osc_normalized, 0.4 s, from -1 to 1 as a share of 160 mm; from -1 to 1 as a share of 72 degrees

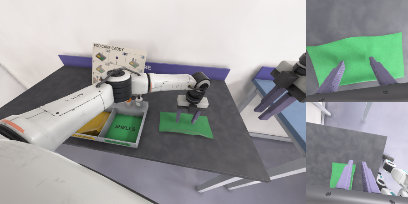R 520 -240 224, 1 0 -100, -97 -23 -1, 24. L 535 -4 27, 0 0 -100, 24 -97 0, 72. Base. Head 22 46. Camera 145 30 537, 64 26 -72, 37 -93 0

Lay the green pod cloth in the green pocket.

[0.000, 0.000, 0.000, 0.000, 0.000, 0.000, 0.63, -0.010, -0.003, -0.086, 0.000, 0.000, 0.000, -0.13, 0.000, 0.000, 0.000, 0.000, 0.000]
